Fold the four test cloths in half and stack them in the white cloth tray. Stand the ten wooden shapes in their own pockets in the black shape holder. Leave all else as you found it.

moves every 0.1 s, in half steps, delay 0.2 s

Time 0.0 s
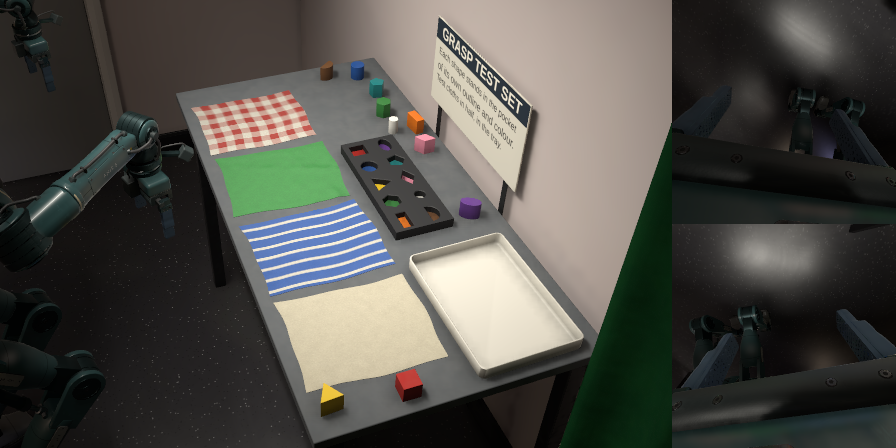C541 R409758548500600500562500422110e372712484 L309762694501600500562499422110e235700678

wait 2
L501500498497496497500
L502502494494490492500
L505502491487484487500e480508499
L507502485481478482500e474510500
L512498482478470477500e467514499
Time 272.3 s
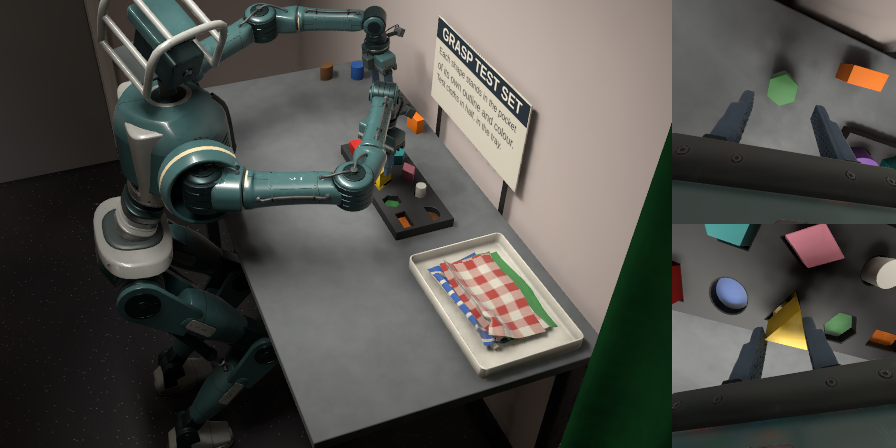C541 R527795643500600500578500437041e510752570 L535787729515598508547500412065e451737726

hold
hold
R499500502499498502500
R499500502496498505500
R500502503
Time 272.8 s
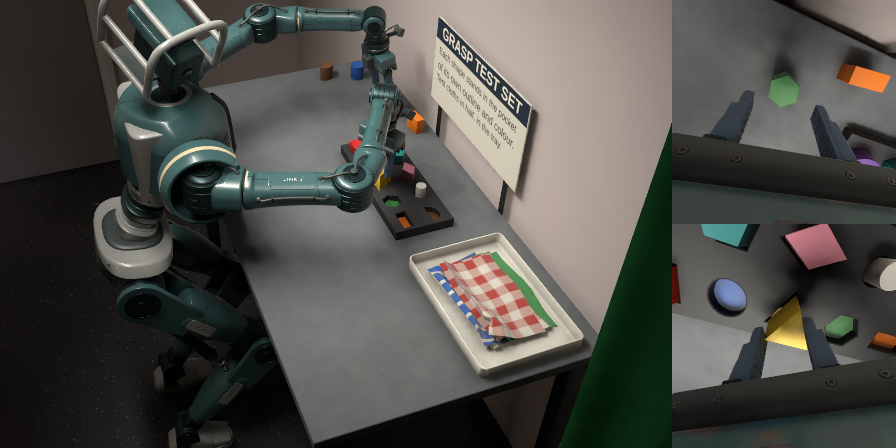C541 R527795643499600499578500438041e510752570 L535787730515598509547500412065e451737726

R502502501
R501504498
R501506498
R500508500
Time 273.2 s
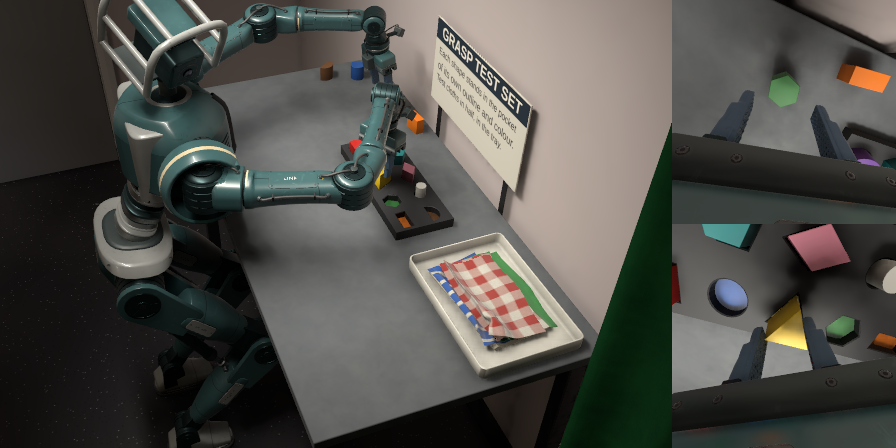C541 R527796644498600498578500438041e510752571 L535787730515598509547500412065e451737726

R500508500
R500508500
R500508500
R500510500
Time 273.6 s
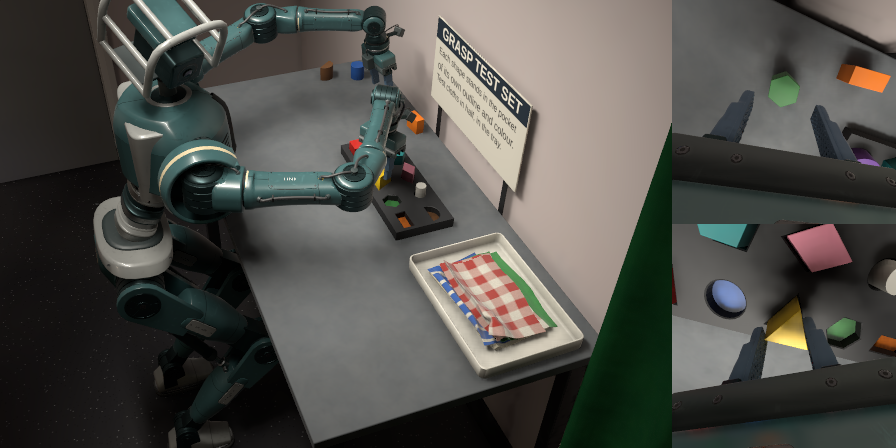C541 R527797644498600498578500438041e510753571 L535787730515598509547500412065e451737726

R500510500
R500508500
R500508500
R498510499e499496494
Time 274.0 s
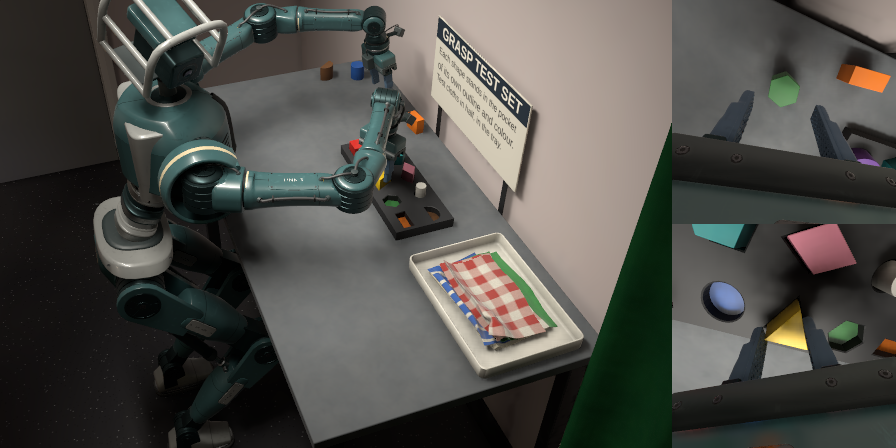C541 R527799644498600498578501438041e510754571 L535787730515598509547500412065e451737726

R498512499e500498497
R500500500e500502503
Re499510502
hold
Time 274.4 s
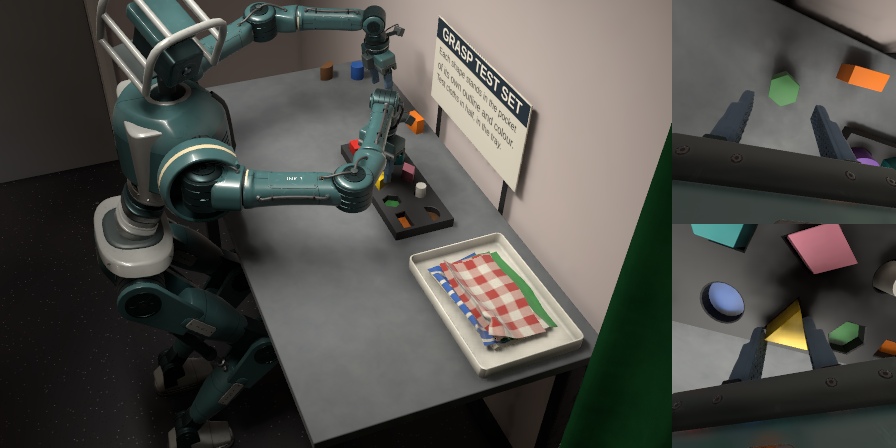C541 R527799644499600498578500438041e510753571 L535787730515598509547500412065e451737726

hold
hold
hold
R500500500500500500514
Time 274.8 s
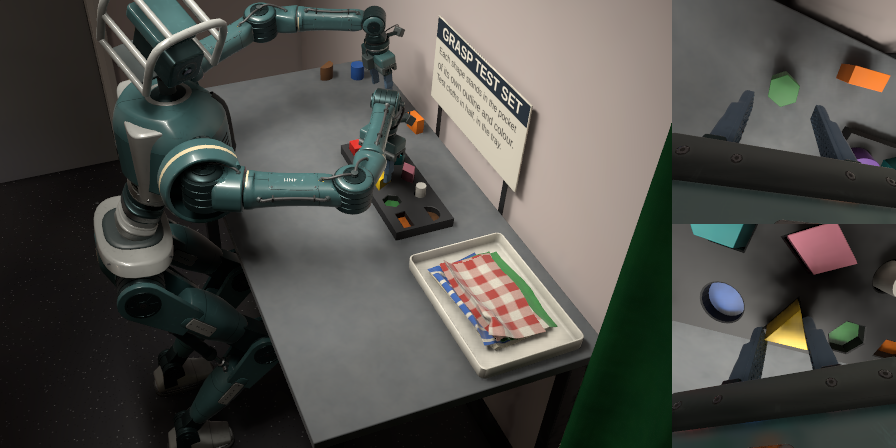C541 R527799644498600498578500438041e510754571 L535787730515598509547500412065e451737726

hold
hold
hold
hold
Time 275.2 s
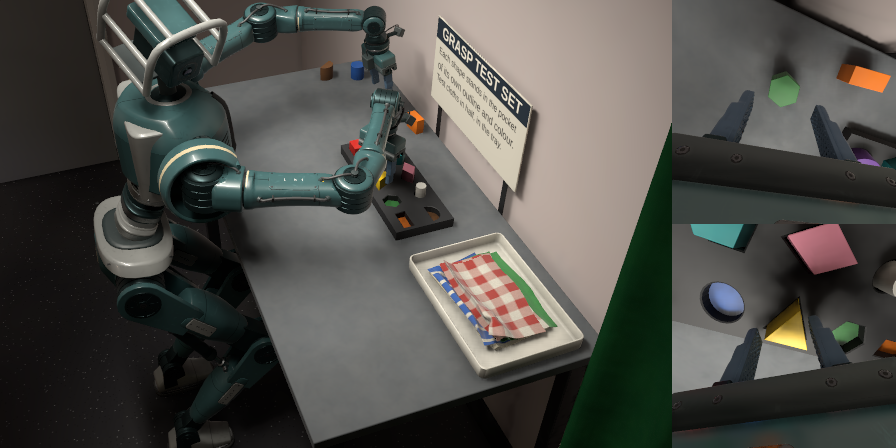C541 R527799644498600498578500438055e510754571 L535787730515598509547500412065e451737726

hold
R500488500 L500502500
R500476500 L500506500500500500497
R500458500 L500512500
R500448497 L503516500
R499440486 L503518500
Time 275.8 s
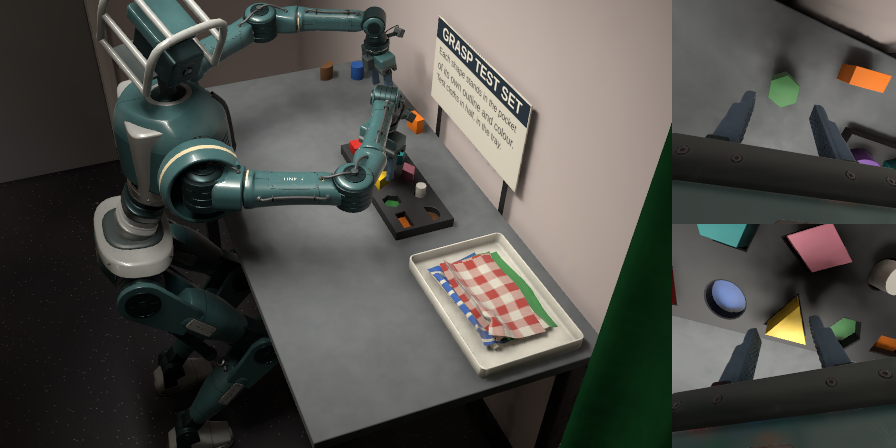C541 R527795644498600498578500438055e510752571 L535788730515598508547500412062e451737727

R497442469500504500500e500462474 L503516500
R494454441500508500500e497456438 L500516500
R490472414500510500503e493464414 L500514500
R489484400502510501500e488482402 L502512501
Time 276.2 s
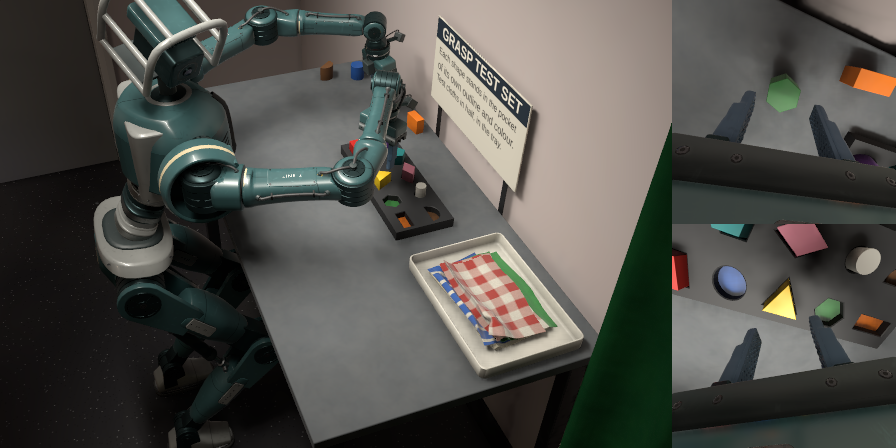C541 R526784637499600498577500436055e510745565 L535792730515598508547500412062e452739726

R487486396502510501500e480494395 L502512501500500500497
R488488395500512500500 L500514500
R490486396500512500500 L500512500
R489488397500510500500 L502510501
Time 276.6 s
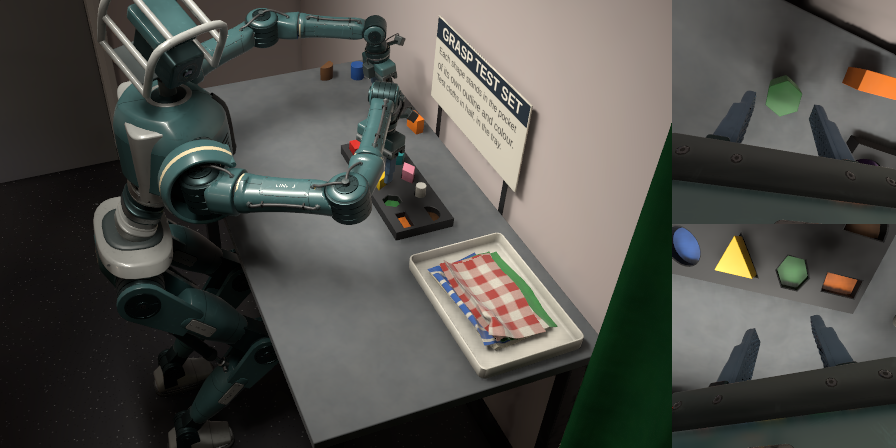C541 R525781618499600499572500431058e508742549 L535794730515598508547500412059e452740726

R489488397500510500504 L502510501
R488488395499512502500 L501512498
R488488395499512502500 L500512500
R489488397500510500500 L500512500
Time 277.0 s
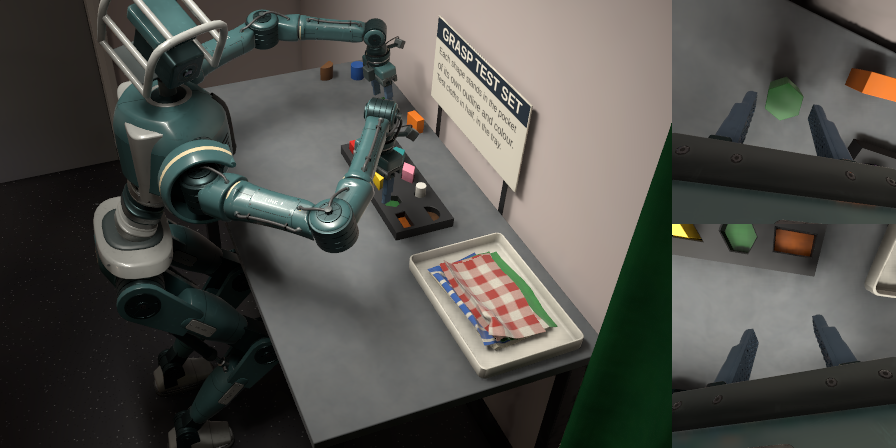C541 R523778594499600500565500424062e498744525 L536797730515598508547500412059e452742726

R489486397500510500500 L502512501
R489486397500512500500 L503512500
R489488397500512500503 L501512498
R489488397500512500500 L500512500
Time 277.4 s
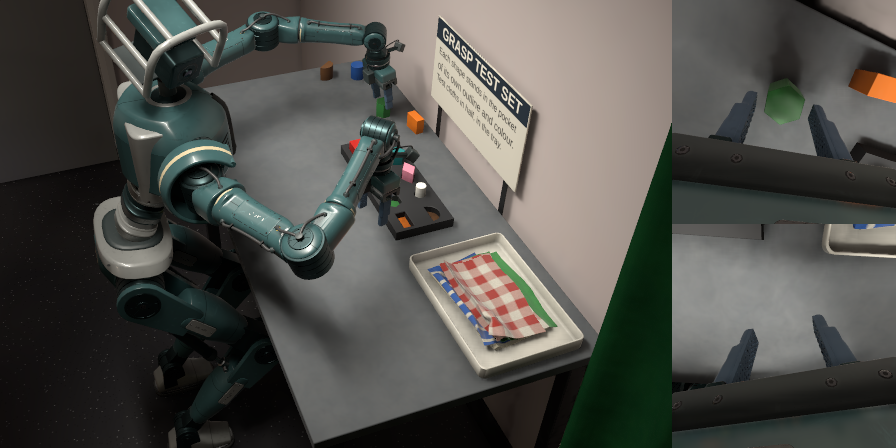C541 R521775573499600500559501419062e485746510 L536799730515598508547500412059e452743726

R489488400500510500500 L499510502
R490490411498508499500 L500510503
R493492427498508499500 L502508501
R495494447 L500506500
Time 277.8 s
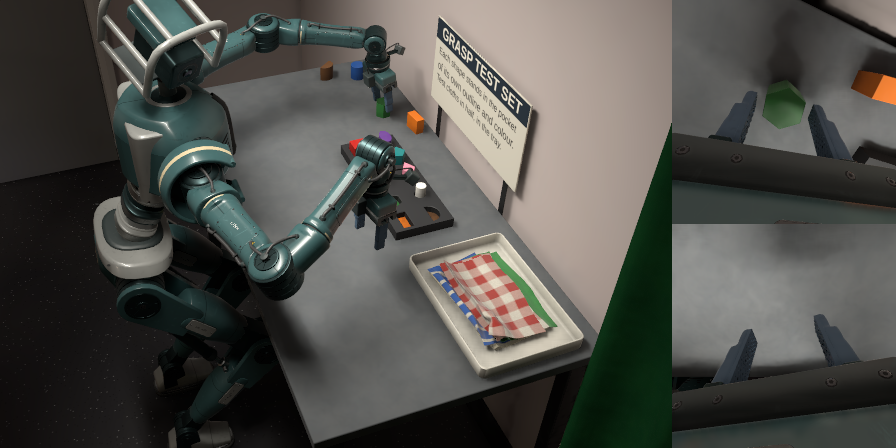C541 R519773552500600500553501415065e471747500 L536801730515598508547500412059e452744726

R496496463500504500500 L500504500
R498498480
hold
hold
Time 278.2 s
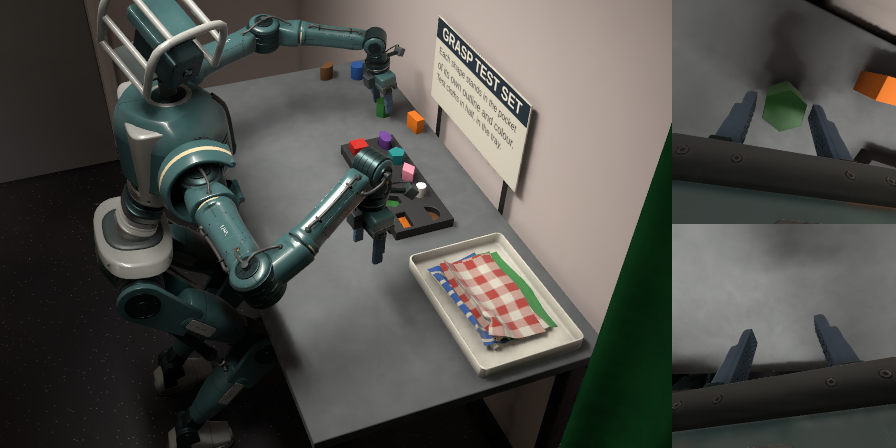C541 R518772544500600501550500414065e466748497 L536803730515598508547500412059e452745726

hold
L500500500500500500460
L500500500500500500460
L500500500500500500460
L500500500500500500460
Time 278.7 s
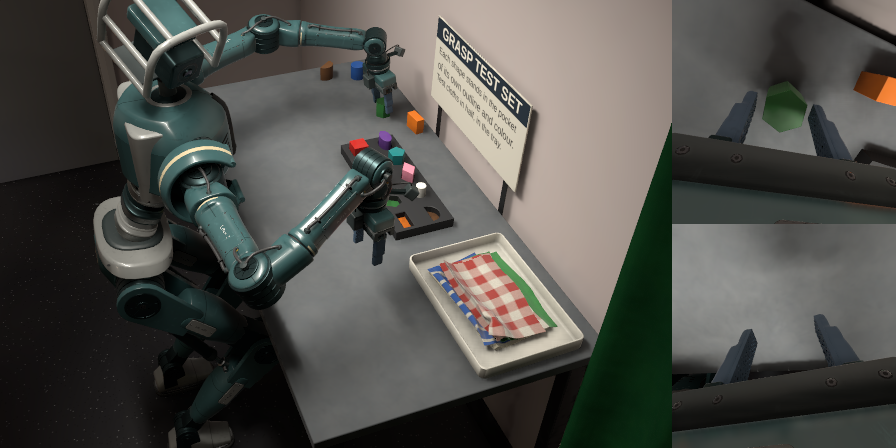C541 R518772544500600500550500414065e466748497 L536803730515598508547500412050e452745726

L501500498500500500490
L500500500500500500490
L500500500500500500490
hold
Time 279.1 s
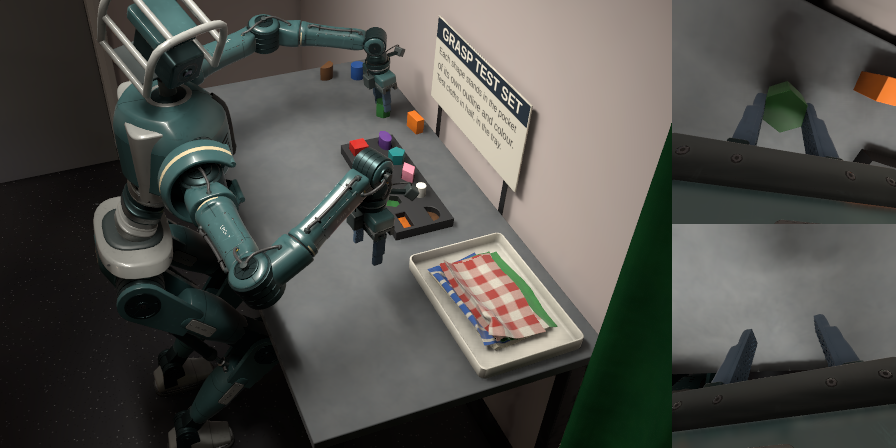C541 R518772544500600500550500414065e466748497 L536803730515598508547500412039e453745726

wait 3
L500488500
L500474500
L500456500
L501446498
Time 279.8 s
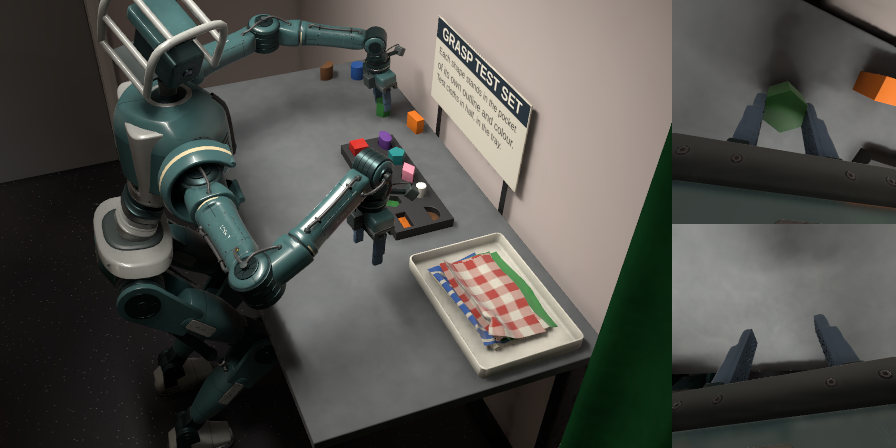C541 R518772544500600500550500414065e466748497 L536800730515598508547500412039e452744726

L502438491500502500500e502464491
L502440478500504500500
L499454450500510500500
L501476420500514500500
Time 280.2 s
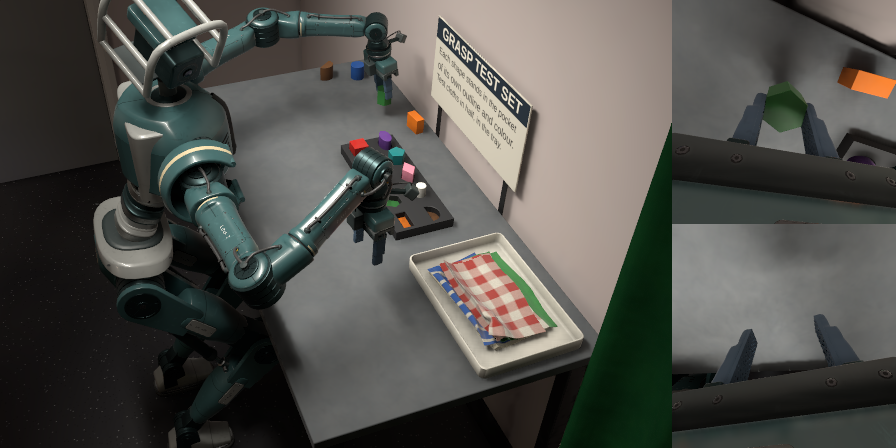C541 R518772544500600500550500414065e466748497 L536788728516598508546500411039e453738725

L502490400500518500500
L503496396499518502500
L501498395497518500500e518490476
L501500395498520499500e520490472
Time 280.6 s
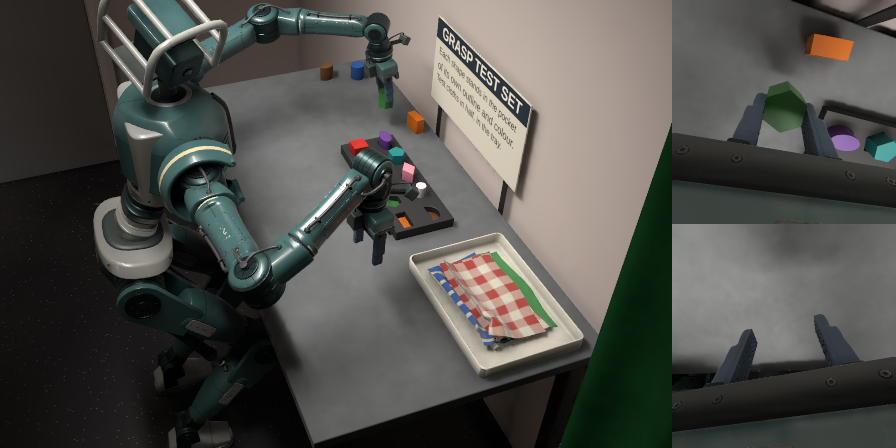C541 R518772544500600500550500414065e466748497 L536785710516598507535501406039e454736722

L500500396500520500500e521492468
L500500396500518500500e521496465
L501500395500518500500e523496459
L503498396498520499500e526500456
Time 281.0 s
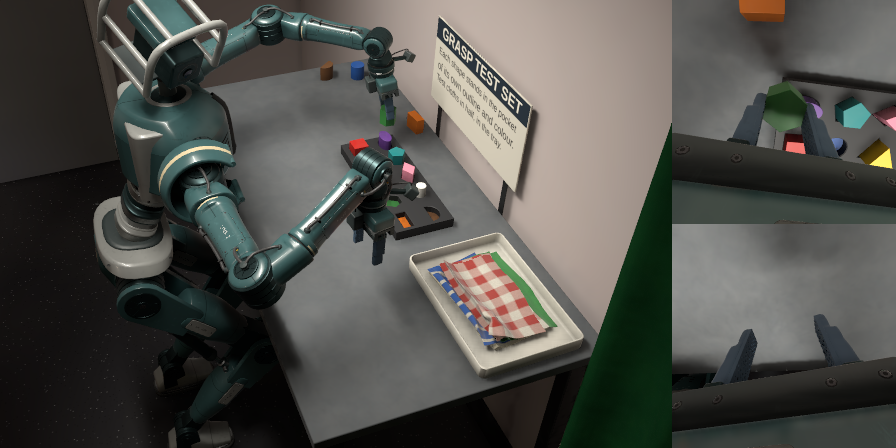C541 R518772544500600500550500414065e466748497 L537785688517598504522500403039e458734716

L503500396498520499500e528500450
L501500398500518500500e525498445
L501500395500518500500e523496441
L503498396500518500500
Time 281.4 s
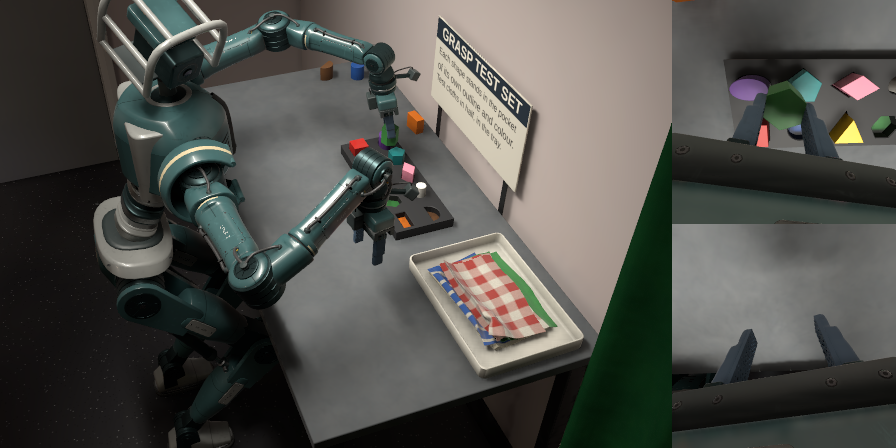C541 R518772544500600500550500414065e466748497 L537785669518598502510500401039e462734709

L501500395497520500500
L500500396498520499500
L500500396500520500500
L502500400500518500500
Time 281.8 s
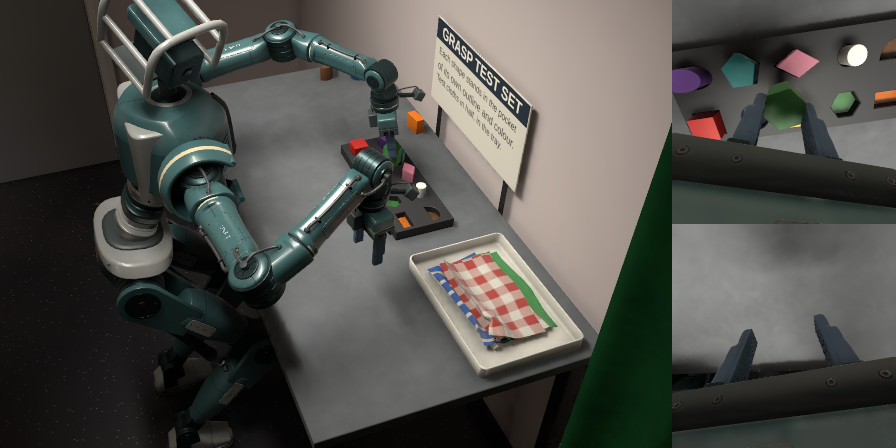C541 R518772544500600500550500414065e466748497 L537785644517598499495500400039e468734692

L503510409500516500500e507504423
L501522426498512499500e507512438
L501532454498508499500e504520467
L500540482e505524491
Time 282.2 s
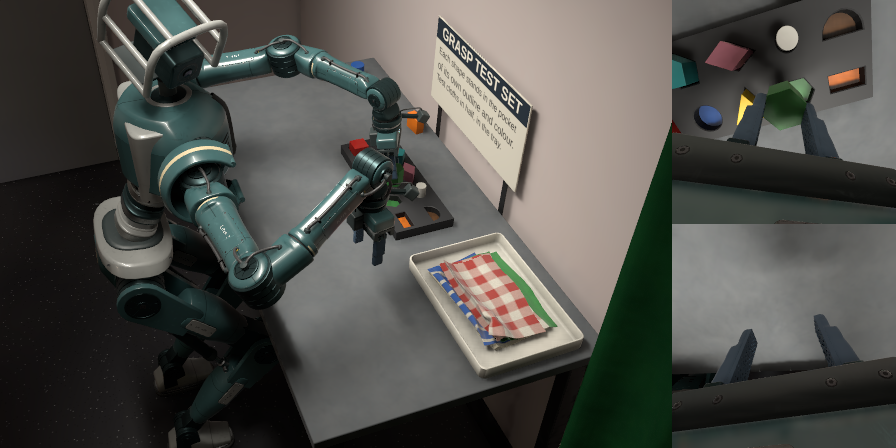C541 R518772544500600500550500414065e466748497 L537787628517599498484500401039e470735679

L500538497e503514500
L498532499e503510500
L498518499e502508501
hold
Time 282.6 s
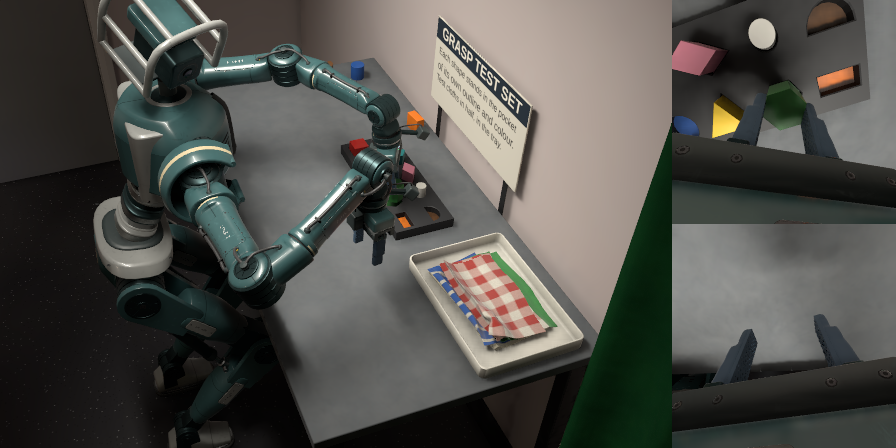C541 R518772544500600500550500414065e466748497 L537795623517598497482500402039e471740675

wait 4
L500500500
L500502500
L500504500
L500506500
L500510500
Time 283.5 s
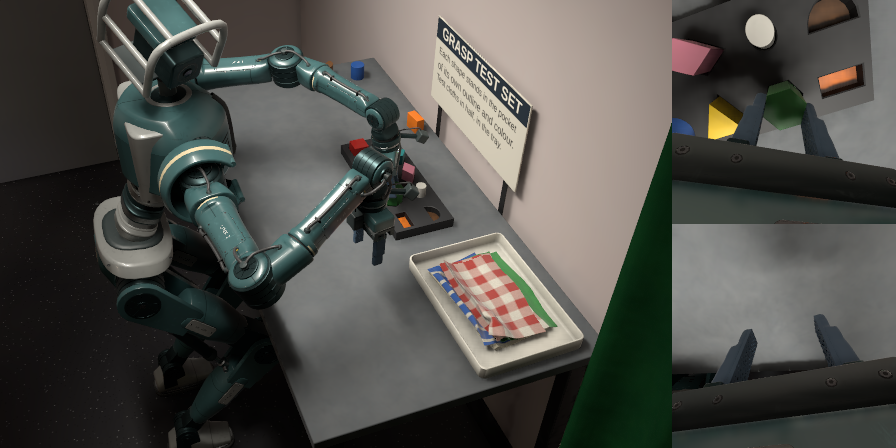C541 R518772544500600500550500414065e466748497 L537796623517598496482500402039e471740675

L500512500
L500510500
L500508500
L500510500
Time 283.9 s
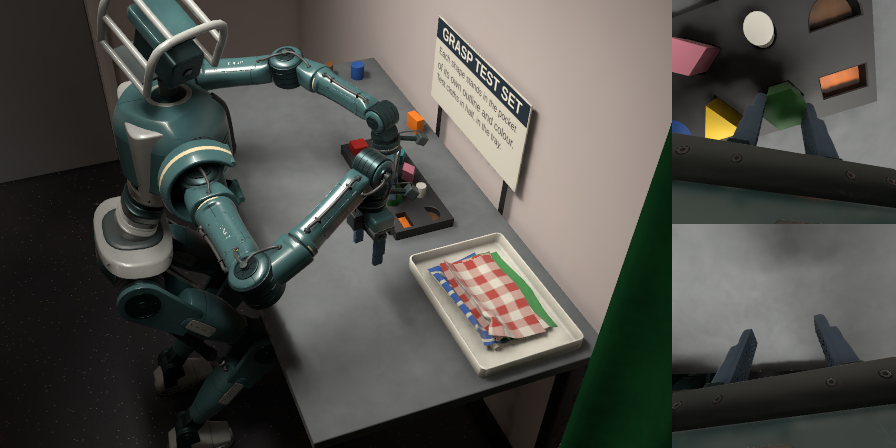C541 R518772544500600500550500414065e466748497 L537798623517598496482500402039e471741675

L500510500
L500510500
L500508500
L502508501
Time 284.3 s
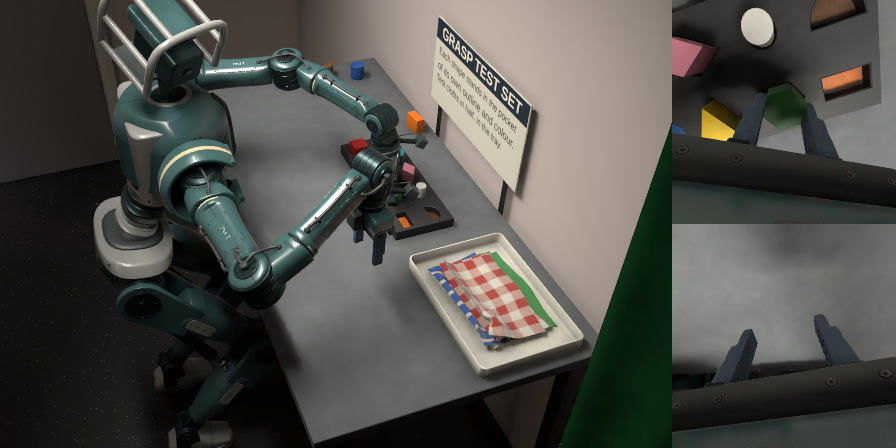C541 R518772544500600500550500414065e466748497 L537800623517598496482500402039e472742675

hold
L500500500
hold
hold
hold
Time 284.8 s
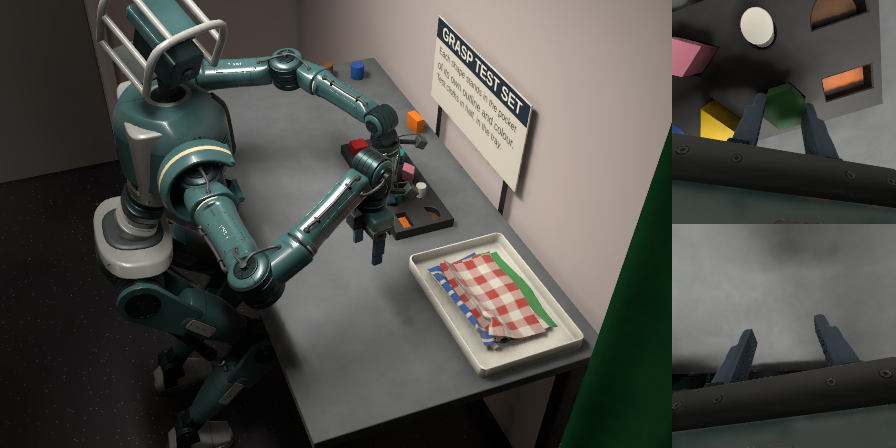C541 R518772544500600500550500414065e466748497 L537800623517598497482500402039e472743675

hold
hold
L500502500500500500513
hold
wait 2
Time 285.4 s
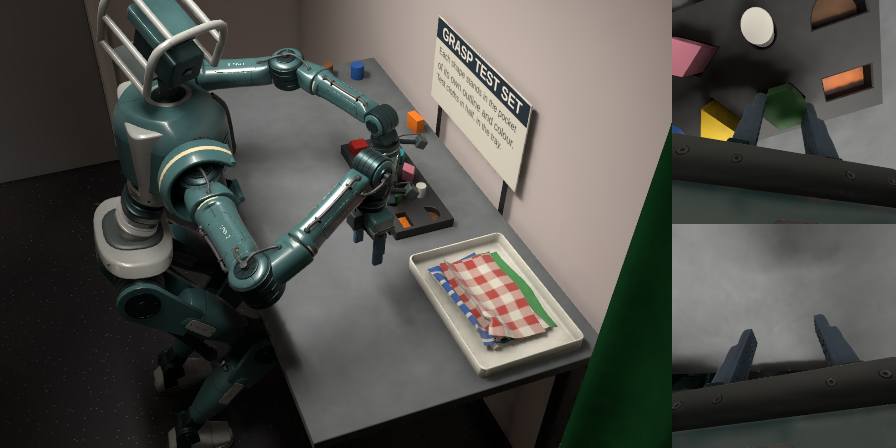C541 R518772544500600500550500414065e466748497 L537800623517598497482500402046e472743675

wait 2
L502486501
L502472501
L500456500
L500446503
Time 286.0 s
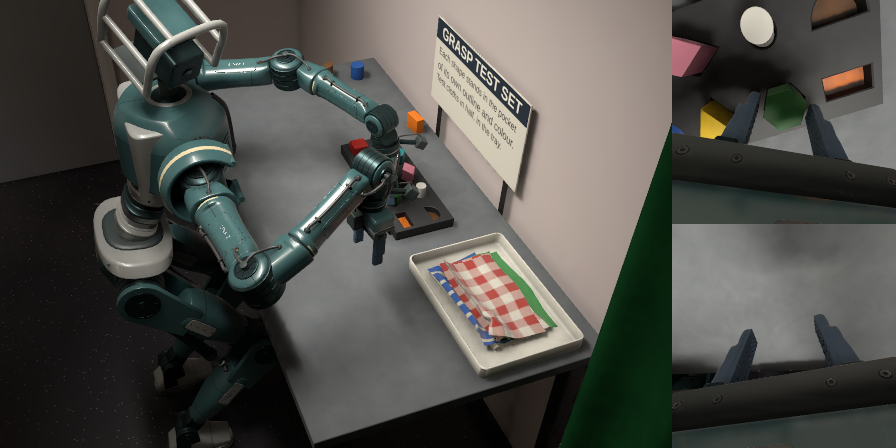C541 R518772544500600500550500414065e466748497 L537798623517598496482500402052e471741675

L499442520501496498500
L494446545501494498500
L489468576501488498500e489470574
L488488599500484497503e484480595
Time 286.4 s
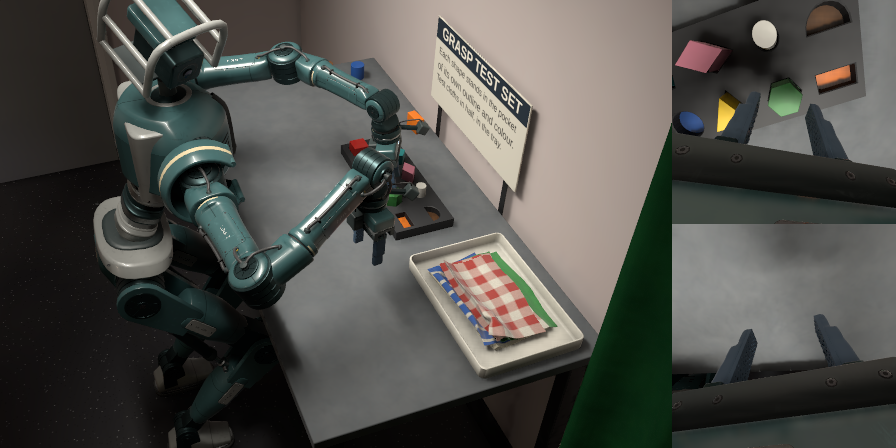C541 R518772544500600500550500414065e466748497 L537787626518598497484500401052e470736679

L487500611501484496500e477484600
L486502615503484497500
L485502612503482497500
L484502614501482496500
